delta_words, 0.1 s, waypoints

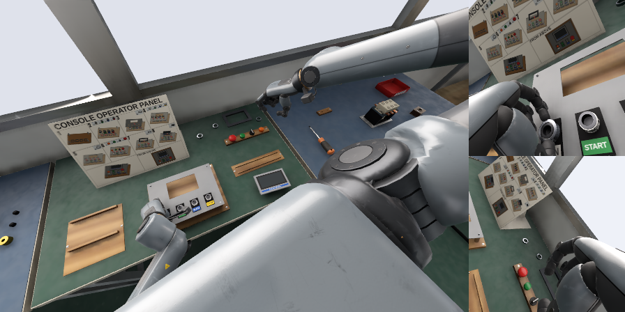R 132 425 456, 0 100 1, -84 0 54, 19, tips 17 22 108, 26 70 109, 6 44 75, -13 40 66. L -263 659 159, -1 100 0, 70 1 -71, 14, tips 17 -25 108, 26 -66 109, 6 -44 75, -13 -40 67. Base. Head -33 57. Camera 715, 0 84 54, 100 0 0

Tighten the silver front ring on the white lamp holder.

R left 1 ccw 1 close 1t500500500i500500501m500500499r500500500 L down 2 away 4 cw 41 close 14t503481492i499519490m500500495r500500495 B500500501 E500500
